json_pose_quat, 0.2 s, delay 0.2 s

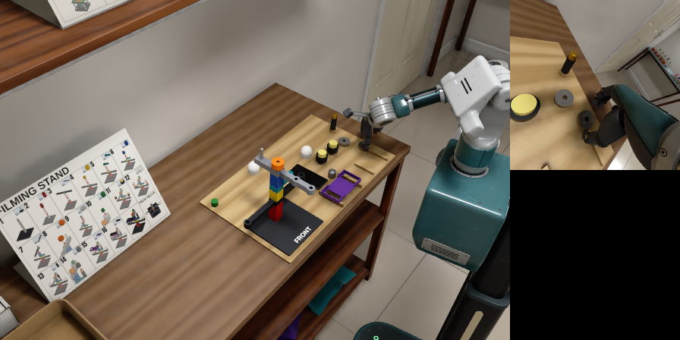R 392 -441 48, 0 0 -100, 41 -91 0, 58, tips 15 10 124, 24 83 125, 6 83 125, -10 40 66, -21 39 60. Base. Camera 53 933 1179, 36 -63 -69, -87 -50 1
{"arm": {"position": [0.392, -0.441, 0.048], "rotation": [0.001, 0.978, 0.209, -0.001], "gripper": 0.058, "thumb": [0.015, 0.010, 0.124], "index": [0.024, 0.083, 0.125], "middle": [0.006, 0.083, 0.125], "ring": [-0.010, 0.040, 0.066], "little": [-0.021, 0.039, 0.060]}, "base": [0.000, 0.000, 0.000]}

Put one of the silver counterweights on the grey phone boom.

{"arm": {"position": [0.393, -0.440, 0.029], "rotation": [0.001, 0.977, 0.214, -0.002], "gripper": 0.045, "thumb": [0.015, 0.020, 0.124], "index": [0.024, 0.074, 0.125], "middle": [0.006, 0.075, 0.125]}}
